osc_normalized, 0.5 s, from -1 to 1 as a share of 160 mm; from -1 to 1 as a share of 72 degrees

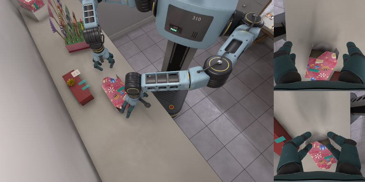R 369 -337 978, -2 4 -100, -67 74 4, 40, tips 19 -28 131, 19 28 131, -19 28 131, -19 -28 131. L 495 -85 949, 1 0 -100, 97 -25 1, 112, tips 19 75 126, 19 -75 126, -19 -75 126, -19 75 126. Base. Camera 731 62 1680, -38 -21 -90, -45 89 -2

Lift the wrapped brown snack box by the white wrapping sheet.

[-0.002, 0.001, 0.001, 0.000, 0.000, 0.000, 0.29, 0.000, 0.000, 0.000, 0.000, 0.000, 0.000, 0.000, 0.000, 0.000, 0.000, 0.000, 0.000, -0.001, 0.001, 0.001, 0.000, 0.000, 0.000, -1.00, 0.000, 0.000, 0.000, 0.000, 0.000, 0.000, 0.000, 0.000, 0.000, 0.000, 0.000, 0.000, 0.022, -0.065, -0.183]
